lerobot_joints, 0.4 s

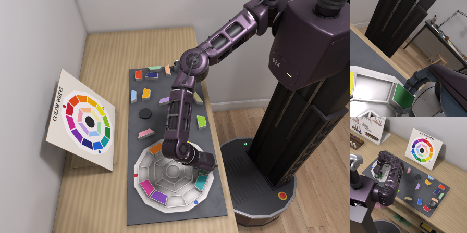R joints 73 -2 -110 52 125 -77 -117, 417 76 34, 0 1 -100, -94 33 1, 29, tips 12 17 104, 20 59 105, 5 58 104, -8 35 47, -18 35 42. Torso joints 736. Base. Camera 661 407 893, -23 -54 -81, -91 41 -2
{"j1.pos": 72.7, "j2.pos": -1.8, "j3.pos": -110.1, "j4.pos": 51.7, "j5.pos": 125.0, "j6.pos": -77.4, "j7.pos": -116.6, "grip.pos": 36, "thumb_x.pos": 12.2, "thumb_y.pos": 16.9, "thumb_z.pos": 104.4, "index_x.pos": 19.6, "index_y.pos": 58.9, "index_z.pos": 105.0, "middle_x.pos": 4.9, "middle_y.pos": 58.4, "middle_z.pos": 104.3, "ring_x.pos": -8.3, "ring_y.pos": 35.4, "ring_z.pos": 47.4, "little_x.pos": -18.4, "little_y.pos": 35.3, "little_z.pos": 42.4, "t1.pos": 735.9, "forward.pos": 0.0, "left.pos": 0.0, "turn_left.pos": 0.0}

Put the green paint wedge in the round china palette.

{"j1.pos": 76.0, "j2.pos": 3.6, "j3.pos": -109.3, "j4.pos": 62.1, "j5.pos": 124.3, "j6.pos": -76.1, "j7.pos": -112.0, "grip.pos": 57, "thumb_x.pos": 12.2, "thumb_y.pos": 9.2, "thumb_z.pos": 104.4, "index_x.pos": 19.6, "index_y.pos": 67.9, "index_z.pos": 105.0, "middle_x.pos": 4.9, "middle_y.pos": 69.3, "middle_z.pos": 105.1, "ring_x.pos": -8.2, "ring_y.pos": 34.4, "ring_z.pos": 50.5, "little_x.pos": -18.5, "little_y.pos": 34.1, "little_z.pos": 45.5, "t1.pos": 735.8, "forward.pos": 0.1, "left.pos": 0.1, "turn_left.pos": 0.0}
